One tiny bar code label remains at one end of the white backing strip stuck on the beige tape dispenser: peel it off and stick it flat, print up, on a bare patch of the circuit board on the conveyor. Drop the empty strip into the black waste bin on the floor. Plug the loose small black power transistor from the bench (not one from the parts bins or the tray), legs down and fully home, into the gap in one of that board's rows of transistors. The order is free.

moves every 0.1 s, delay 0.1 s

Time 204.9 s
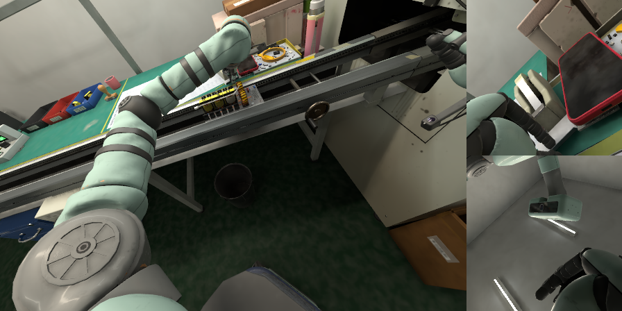C552 R562537306435453560466448422009t513524604i513555605m506536562e601571226 L483575389490598517546520414000t512467605i513452606m506463562e433547323

Lt500496500i500506500
Lt500495498m500500499
Lt500493498i501506498m500500497
Li501505498
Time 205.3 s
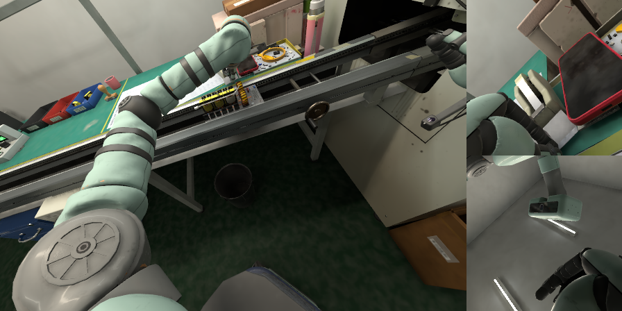C552 R562537306435453560466448422009t513524604i513555605m506536562e601571226 L483575389490598517546520414000t513464605i514457605m506463562e433547323

Lt501494498i501506498m500500497
Lm500500497
hold
Lm500500497
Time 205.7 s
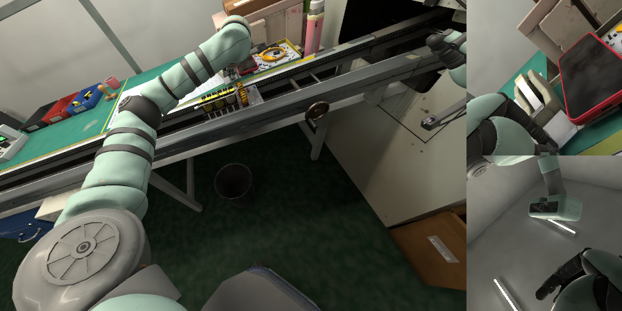C552 R562537306435453559466448422009t513524604i513555605m506536562e601571226 L483575389490598517546520414000t512464605i514456606m506463559e433547323

hold
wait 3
Lt501495498i501505498
Lm500500501
Lt501495498
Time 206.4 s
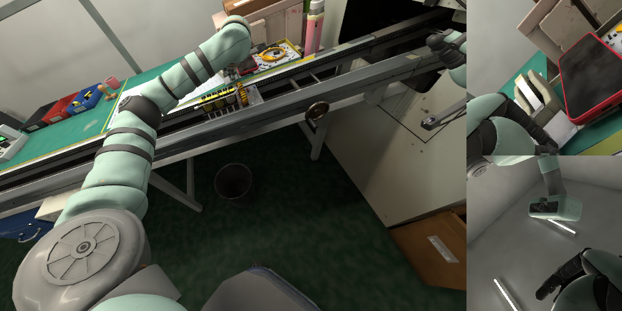C552 R562537306435453559466448422009t513524604i513555605m506536562e601571226 L483575389490598517546520414000t512464605i514456605m506463556e433547323

Lt501495498i501504499
hold
L500495498
L500490498t501496499
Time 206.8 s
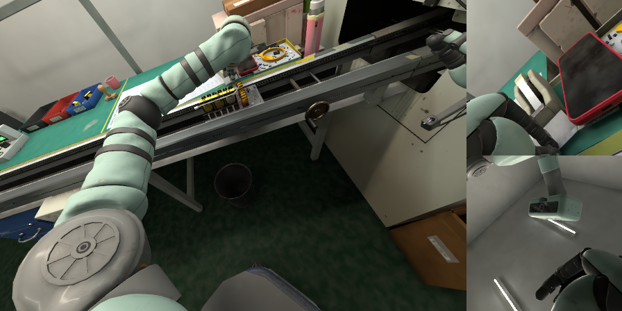C552 R562537306435453560466448422009t513524604i513555605m506536562e601571226 L483574389490598517546520414000t512464604i514455606m506463557e433546323

L500488498
L499488498
L500491499t501496498
L500495499
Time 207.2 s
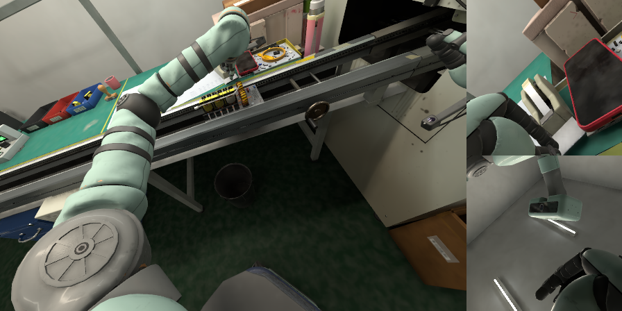C552 R562537306435453559466448422009t513524604i513555605m506536562e601571227 L483571389490598517546520414000t512464604i515456606m506463557e434545324

Li501503498
hold
Li500503499
hold
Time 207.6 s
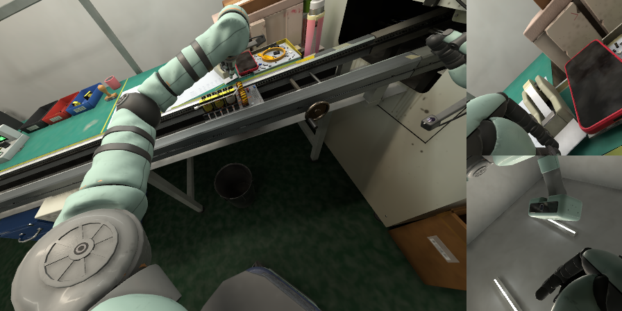C552 R562537306435453559466448422009t513524604i513555605m506536562e601571226 L483570389490598517546520414000t512464604i515455605m506463557e434545324

Li500503499
L495497499499500496500t500501500i500499500m500500501
L487495500498499490500t500512501i499489501m500500503
L482495501496499485500t500522501i498480501m500500505
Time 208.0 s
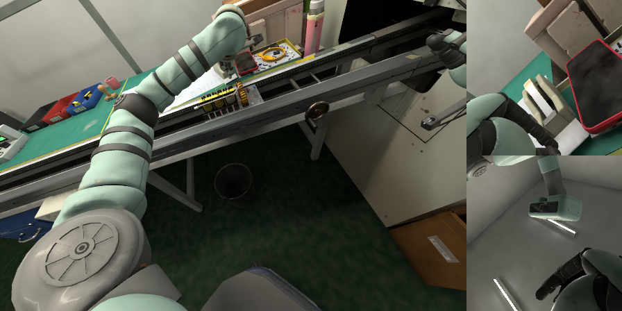C552 R562537306435453559466448422009t513524604i513555605m506536562e601571226 L481570389497599516548515414000t512467604i514453606m506463558e430544323

L480497502495499484500t500522500i498480500m500500505
L486498501497499489500i499487499
hold
Lt500502500
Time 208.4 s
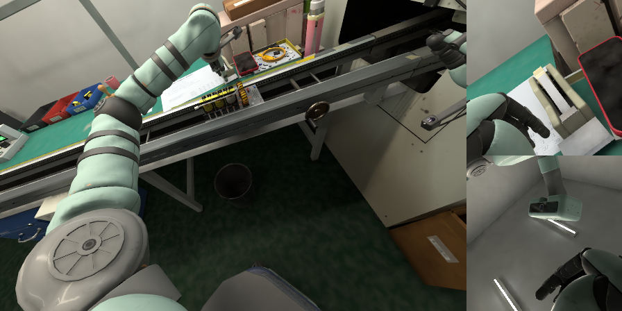C552 R562537306435453560466448422009t513524604i513555605m506536562e601571227 L476570390513599511550503414026t512487604i513434606m506463562e423543320

hold
Lt501500500
Lt501499500i500501500
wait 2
L500501499500502499500t500499500i500502500
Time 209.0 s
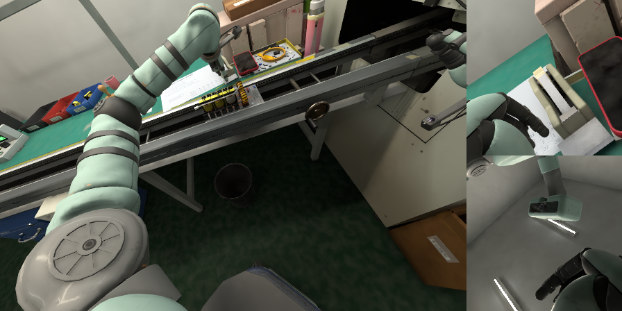C552 R562537306435453559466448422009t513524604i513555605m506536562e601571226 L476570390513599511551503414026t513487604i513434606m506463563e423543320

L499505500500503498500t500493499i500507499m500500499
L499507500501503499500t500499500i500501500m499500500
L500507499501502499500
L500507498500501499500
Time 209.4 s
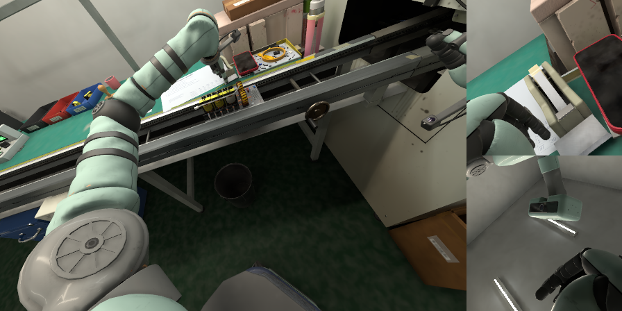C552 R562537306435453560466448422009t513524604i513555605m506536562e601571226 L476573390515598511547503412021t513484604i513437605m505463562e421544319

L500506499i500499500
L500503499
hold
hold
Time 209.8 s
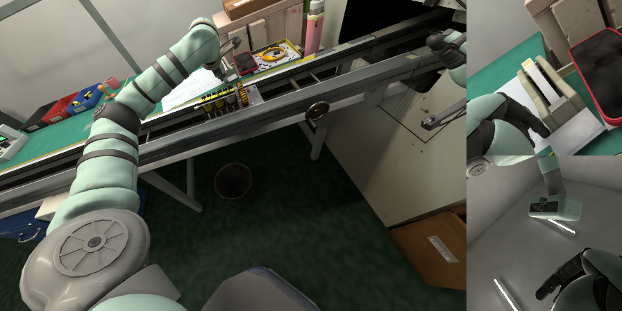C552 R562537306435453560466448422009t513524604i513555605m506536562e601571226 L476576390516598511547502412024t513486604i513436605m505463562e420545319

L502498499
L503498500
hold
hold
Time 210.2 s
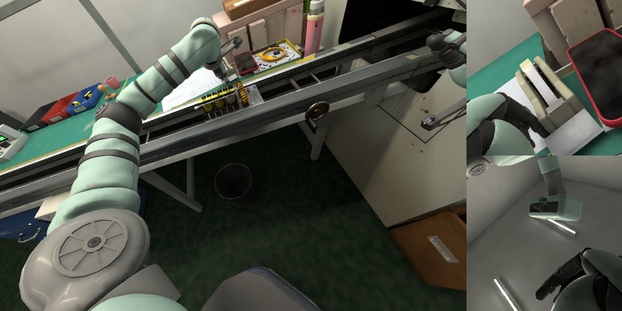C552 R562537306435453560466448422009t513524604i513555605m506536562e601571226 L477576391516598511547502412024t513486604i513436605m505463562e421545320

L500497499
hold
hold
hold
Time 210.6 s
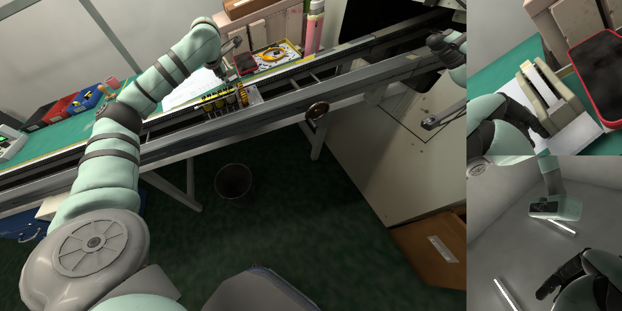C552 R562537306435453560466448422009t513524604i513555605m506536562e601571227 L477575391516598511547502412024t513486604i513436605m505463562e421545320

Lt500498500i500502500m501500500
Lt500494499i500506499m501500498
Lm500500497
Lt500500501i499500500m500500501
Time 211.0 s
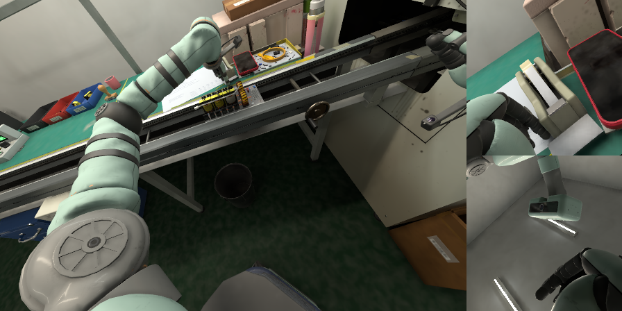C552 R562537306435453560466448422009t513524604i513555605m506536562e601571226 L477575391516598511547502412018t513482604i513440605m505463561e421545320

Lt500502501i500498501m500500502
Lm500500502
Li500499500
Lt500497499i500503499
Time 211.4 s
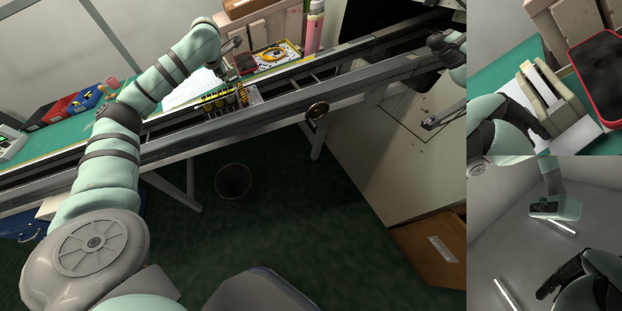C552 R562537306435453560466448422009t513524604i513555605m506536562e601571226 L477575391516598511547502412020t512484605i513438606m505463562e421545320

Lt501493499i501507499m500500498
Lm500500497
hold
Lt499502501i499498501m500500502
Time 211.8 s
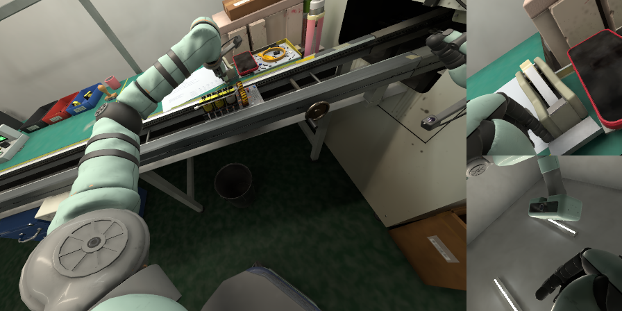C552 R562537306435453560466448422009t513524604i513555605m506536562e601571226 L477575391516598511547502412011t513478604i513444605m505463560e421545320

Li499496501m500500502
hold
Li500499500m500500501
Lt500501500
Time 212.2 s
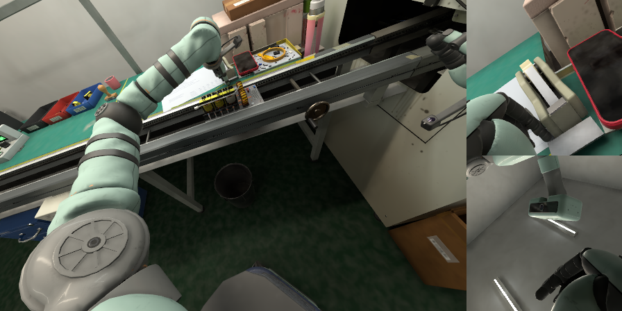C552 R562537306435453560466448422009t513524604i513555605m506536562e601571226 L477575391516598511547502412016t512480605i513440606m505463562e421545320

L500497498501500501500
L501494497503501503500
L502492497505502505500
L502491497506502505500
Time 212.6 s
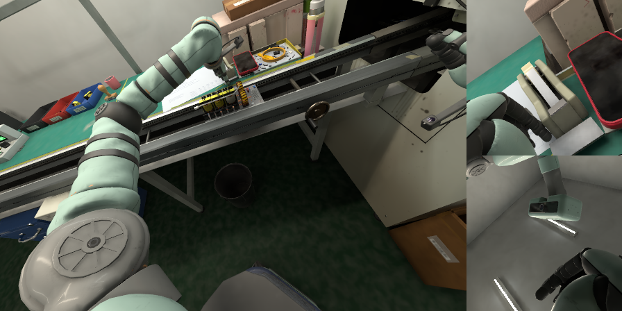C552 R562537306435453559466448422009t513524604i513555605m506536562e601571227 L477574391512598514545508411016t512481605i513440606m505464562e421545320

L501491497506502505500
L501491496506502505500
L502492497505501504500
L501495498
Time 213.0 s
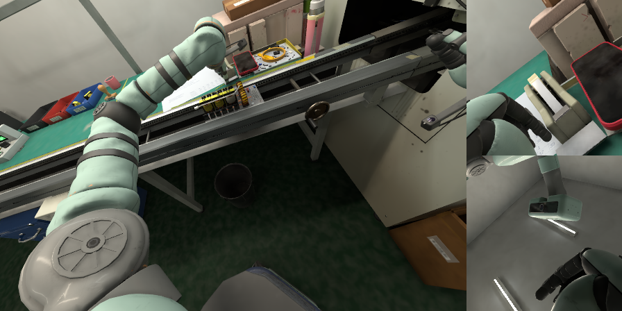C552 R562537306435453559466448422009t513524604i513555605m506536562e601571227 L477571390505597523542518411016t512481605i513440606m505464562e421544320

L500497498501500501500
hold
hold
L502499497502501502500t500494500i500506500
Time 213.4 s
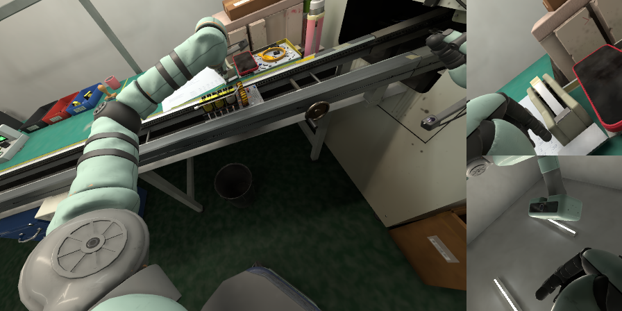C552 R562537306435453560466448422009t513524604i513555605m506536562e601571227 L477571390504597523542520411016t512481605i513440606m505464562e421544320

L505499496505501505500
L506499495507501506500t500494500i500506500
L506499495507502506500t501495499i501506499
L505499495506502506500t502483494i503517494m500500498
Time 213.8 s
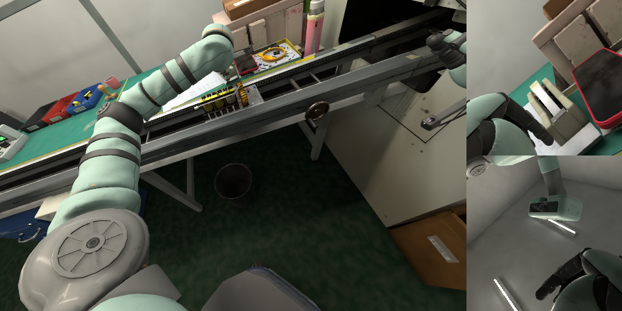C552 R562537306435453560466448422009t513524604i513555605m506536562e601571227 L479571389497595532538531413007t513475605i513447606m505464562e422546320

L505499495506501506500t500496499i500505499m499500500
Lt501490497i501510497m500500498
L501498498501500501500t499507502i498492502m500500501
Li499493502
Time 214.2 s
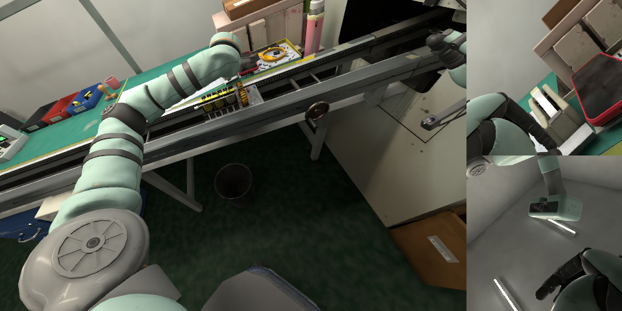C552 R562537306435453559466448422009t513524604i513555605m506536562e601571227 L480572388492593537535537414000t513467603i514456603m505464561e423547320

hold
hold
L501500498
L502503497
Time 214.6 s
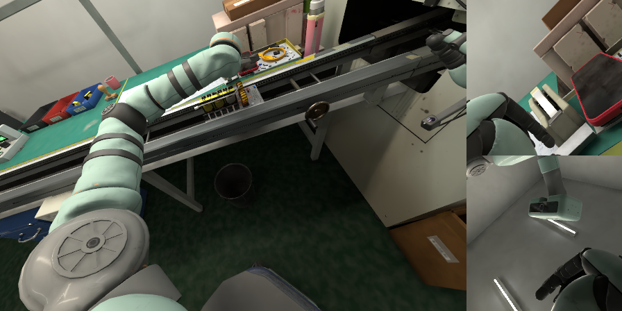C552 R562537306435453560466448422009t513524604i513555605m506536562e601571227 L480572388492593537535537414004t513473604i513449605m505463562e423547320

L502504497
L501503499
L500503500
L499503500
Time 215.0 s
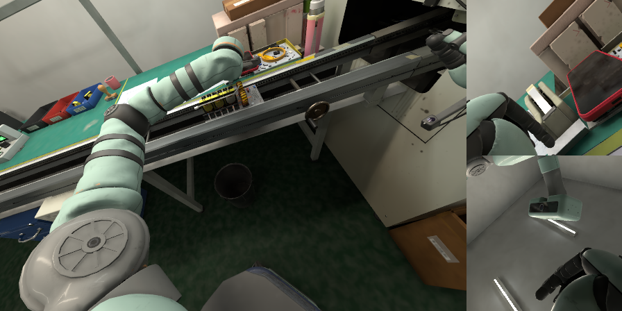C552 R562537306435453560466448422009t513524604i513555605m506536562e601571227 L481574388492593537535537414004t513473604i513449605m505463562e423548321

L499501500
hold
hold
L499499500t500500501
L499499501
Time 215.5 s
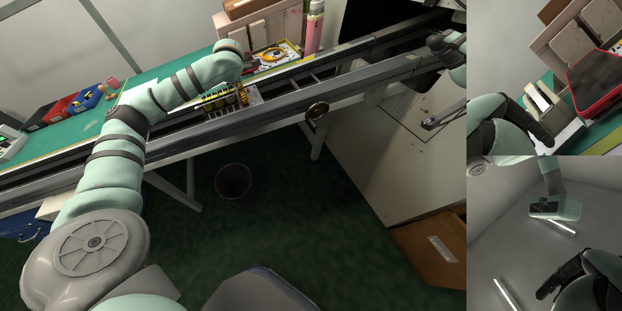C552 R562537306435453560466448422009t513524604i513555605m506536562e601571227 L481575389492593537535537414004t513473604i513449605m505463562e423548321

hold
hold
Lt500502500
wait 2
Lt500499500i500501500
Lt500495499i500505499m500500498
L500498499m500500497
hold
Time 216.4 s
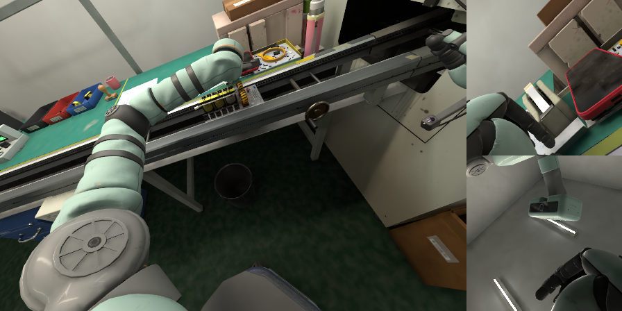C552 R562537306435453559466448422009t513524604i513555605m506536562e601571227 L481575389492593537535537414002t513472604i513450605m505463562e424548321

L499498500501500500500t500495499i500503499m500500497
Lt500497499m500500497
Lt500502501i500497501m500500503
Lt500501500i500500501
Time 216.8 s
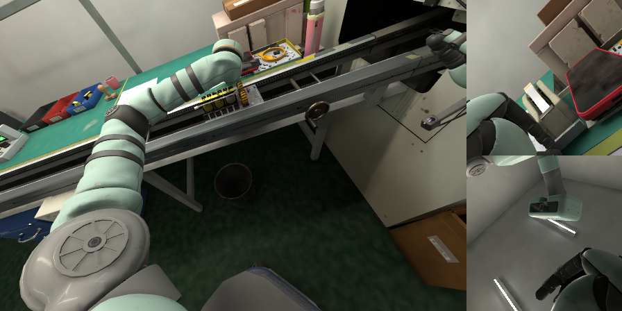C552 R562537306435453559466448422009t513524604i513555605m506536562e601571226 L480575389492592537535538414000t513467603i514455604m505463558e423548320

Lt500499500i500502500m500500501
Lt500502501i500499501m500500502
hold
hold
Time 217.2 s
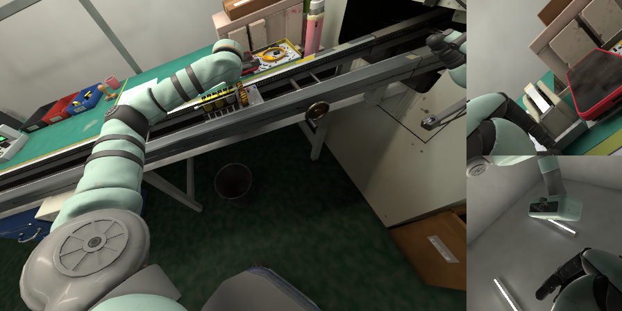C552 R562537306435453560466448422009t513524604i513555605m506536562e601571227 L480575389492592537535538414000t513468604i514454605m505464561e423548320

hold
hold
Lt500495500i500506499
hold
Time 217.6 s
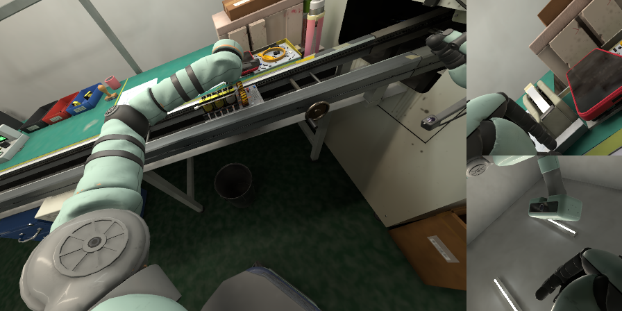C552 R562537306435453559466448422009t513524604i513555605m506536562e601571227 L480575389492592537535538414000t513470605i514452606m505464563e423548321

L500499498t500494500
Lt500497499m500500499
L501498498t501495498i501506498m500500498
L501498498m500500497
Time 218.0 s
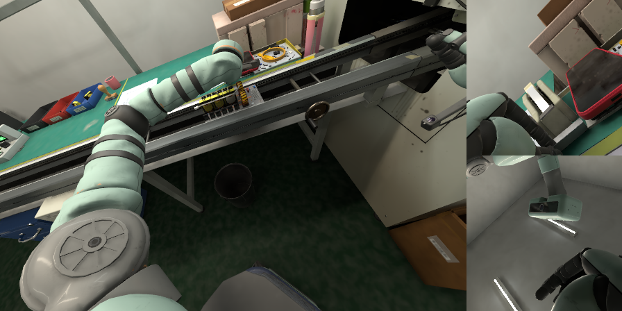C552 R562537306435453559466448422009t513524604i513555605m506536562e601571227 L480575389492592537535538414000t513466605i514456606m505464562e423548321

Lt500494498i501507498m500500497
L500498498m500500497
Lm500500497
L500498498t501494498
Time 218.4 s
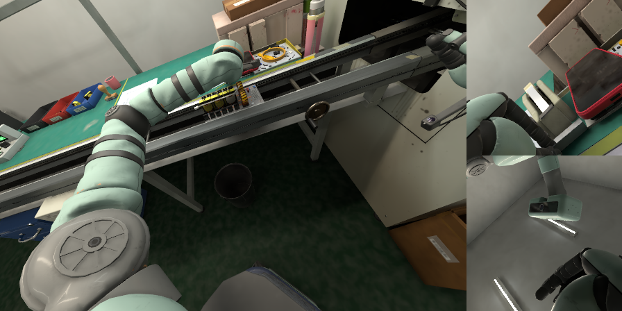C552 R562537306435453560466448422009t513524604i513555605m506536562e601571227 L481575389492592537535538414000t513466605i514457605m505464559e423548321

hold
Lm500499498
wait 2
L498488496
L495478494499500500500
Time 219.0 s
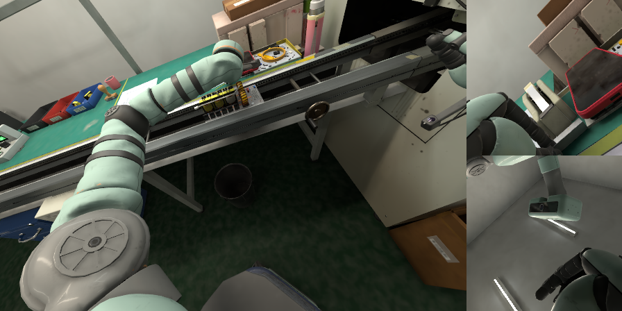C552 R562537306435453560466448422009t513524604i513555605m506536562e601571226 L480575389492592537535538414000t513466605i514457605m505463555e423548320

L496474494496501500500
L498474496493502500500
L499474497491502500500
L500473498490502499500e509488503
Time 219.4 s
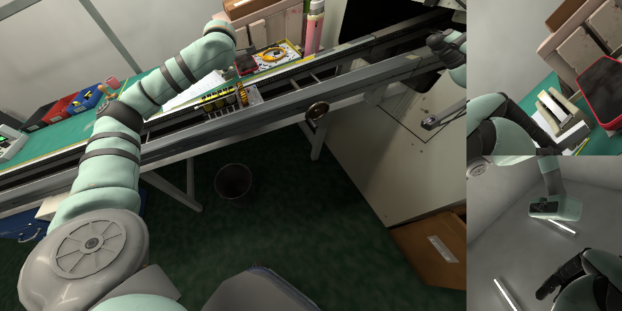C552 R562537306435453559466448422009t513524604i513555605m506536562e601571227 L479564387493595530533531411000t513466605i514457605m505463555e423543320

L500473498490502499500
L500474497491502500500
L500484497495502500500
L500494498
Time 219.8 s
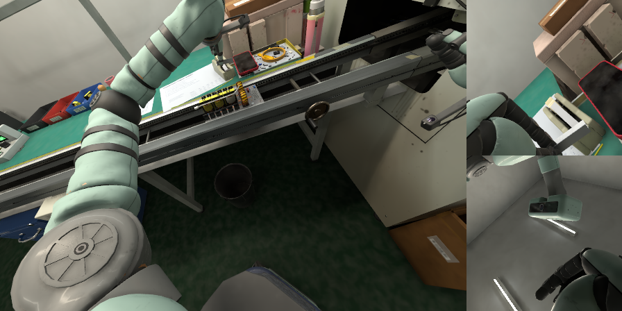C552 R562537306435453559466448422009t513524604i513555605m506536562e601571227 L479554386495598517531518406000t513466605i514457605m505463555e426538321

hold
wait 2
R500497498 L500497498
R499490497501500500500e495494502 L499489498e504496500
R498480496501500499500e489483502 L499478497501500499500e505487497
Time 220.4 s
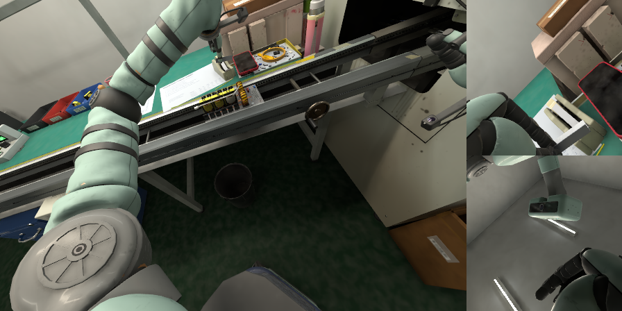C552 R562536306435453559466448422009t513524604i513555605m506536562e601570227 L479554386495598517530517406000t513466605i514457605m505463555e426537321

R498472495501500499500e484474501 L499471496e506481495
R498470495e483470502 L499470496e508480495
R499475498e483471504 L500476498e510483496
R501481501e482472505 L502482500e511486496
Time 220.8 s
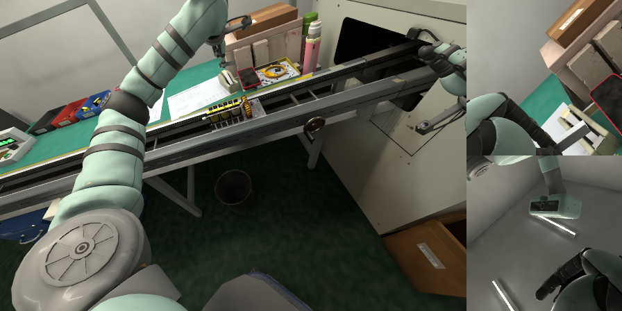C550 R567537310435453560464450421009t513524604i513555605m506536562e600571231 L485554392496598518529518406000t513466605i514457605m505463555e433541326

R502487501e481473505 L502487501e511489496
R502494500499500501500e480477506 L502494500500500501500e510494495
R500500500 L501500499e509502498
hold
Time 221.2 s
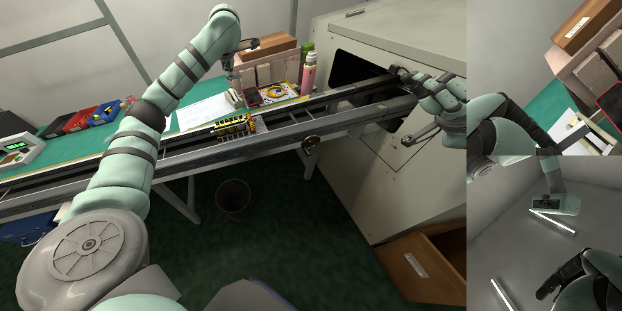C548 R573545316436453561464449422009t513524604i513555605m506536562e597574238 L492562399495598517528518406000t513466605i514457605m505463555e441550330

hold
L501497499500500500500
hold
R499496496 L500497493499503501500
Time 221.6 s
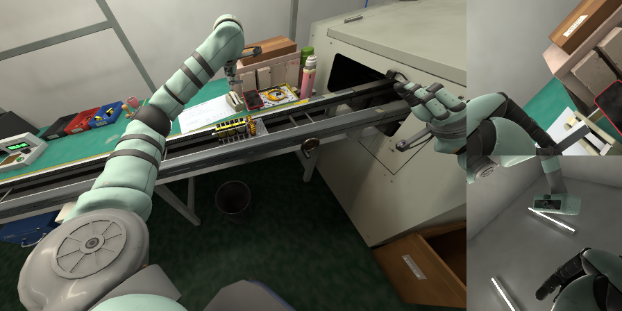C548 R573546317436453561464448422009t513524604i513555605m506536562e596574238 L492564399495598517528517405000t513466605i514457605m505463555e441550330

L501501484496509503500
L504503477493514504500
L506502474493517503500
L507501472494518501500
